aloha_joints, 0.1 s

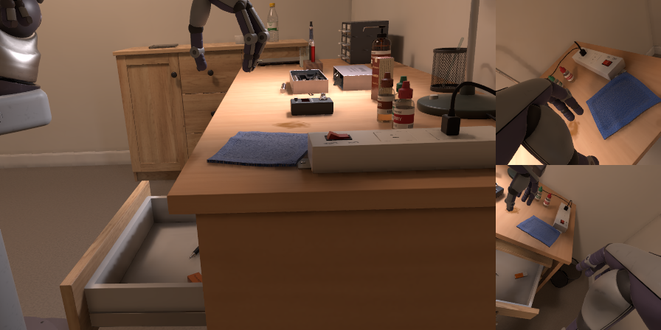R joints -44 37 108 -58 20 55, 477 137 960, 0 0 -100, 80 60 0, 106, tips 16 -12 136, 28 115 137, 5 116 138, -18 116 134. L joints 25 19 123 -109 25 112, 491 476 874, -2 -1 -100, -75 -66 2, 67, tips 17 -10 137, 26 -93 138, 5 -93 138, -15 -92 134. Camera 1140 126 942, -81 48 -32, 52 85 -5
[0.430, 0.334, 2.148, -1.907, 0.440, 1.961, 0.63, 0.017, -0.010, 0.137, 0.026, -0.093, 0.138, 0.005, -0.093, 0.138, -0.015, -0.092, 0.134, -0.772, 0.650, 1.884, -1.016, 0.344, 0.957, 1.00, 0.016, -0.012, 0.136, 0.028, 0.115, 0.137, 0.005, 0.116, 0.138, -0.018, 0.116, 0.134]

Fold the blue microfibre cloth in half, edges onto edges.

[0.370, 0.450, 2.073, -1.922, 0.497, 2.046, 0.44, 0.017, -0.021, 0.137, 0.025, -0.082, 0.138, 0.005, -0.081, 0.138, -0.014, -0.082, 0.134, -0.771, 0.650, 1.884, -1.013, 0.344, 0.955, 1.00, 0.016, -0.012, 0.136, 0.028, 0.115, 0.137, 0.005, 0.116, 0.138, -0.018, 0.116, 0.134]
